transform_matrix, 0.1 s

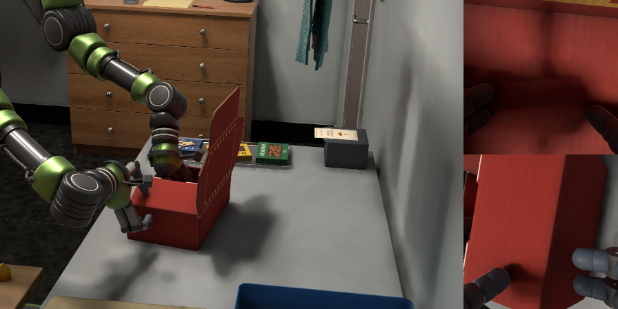R 452 -201 862, 36 65 -67, 16 -75 -64, 48, tips 0 -33 129, 12 32 131, -12 32 131. L 494 -67 800, 25 -1 -97, -13 -99 -2, 81, tips 0 49 145, 12 -48 147, -12 -52 145. Camera 769 -1384 1486, -11 92 -38, 99 14 3
right matrix: 0.920 0.157 0.359 0.452 -0.126 -0.750 0.650 -0.201 0.371 -0.643 -0.670 0.862; gripper: 0.048; thumb: 0.000 -0.033 0.129; index: 0.012 0.032 0.131; middle: -0.012 0.032 0.131
left matrix: 0.961 -0.127 0.246 0.494 -0.129 -0.992 -0.009 -0.067 0.245 -0.023 -0.969 0.800; gripper: 0.081; thumb: 0.000 0.049 0.145; index: 0.012 -0.048 0.147; middle: -0.012 -0.052 0.145

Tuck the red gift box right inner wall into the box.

right matrix: 0.921 0.160 0.356 0.454 -0.124 -0.745 0.656 -0.193 0.370 -0.648 -0.666 0.858; middle: -0.012 0.032 0.130
left matrix: 0.962 -0.127 0.241 0.491 -0.131 -0.991 -0.001 -0.064 0.239 -0.031 -0.970 0.784; gripper: 0.080; thumb: 0.000 0.048 0.146; middle: -0.012 -0.047 0.147
